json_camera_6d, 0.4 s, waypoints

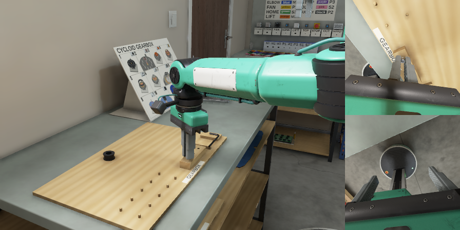R 498 -383 1157, 0 95 33, 62 -25 74, 110. L 41 98 789, 1 94 33, -46 -29 84, 8. Base. Camera 403, 0 -94 -33
{"right": {"position": [0.498, -0.383, 1.157], "rotation": [-0.782, -0.206, 0.589, 0.624, -0.252, 0.740], "gripper": 0.110}, "left": {"position": [0.041, 0.098, 0.789], "rotation": [-0.888, 0.159, -0.431, -0.459, -0.290, 0.840], "gripper": 0.008}, "base": [0.000, 0.000, 0.000]}

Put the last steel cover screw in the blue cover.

{"right": {"position": [0.498, -0.383, 1.157], "rotation": [-0.782, -0.206, 0.589, 0.624, -0.251, 0.740], "gripper": 0.110}, "left": {"position": [0.041, 0.064, 0.779], "rotation": [-0.888, 0.158, -0.431, -0.459, -0.291, 0.839], "gripper": 0.000}, "base": [0.000, 0.000, 0.000]}
